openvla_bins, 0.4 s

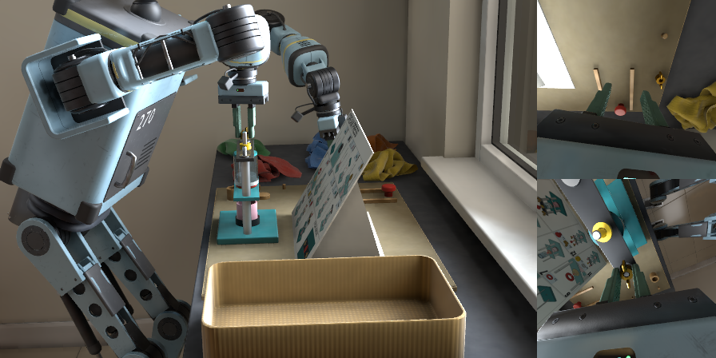R -57 -111 1883, 3 96 28, -97 -4 23, 21. L 182 -55 2097, 20 95 25, 22 -29 93, 51. Base. Camera 654, -3 -96 -28

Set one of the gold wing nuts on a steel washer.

128 128 128 128 128 128 125 128 128 128 128 128 128 119 128 128 128
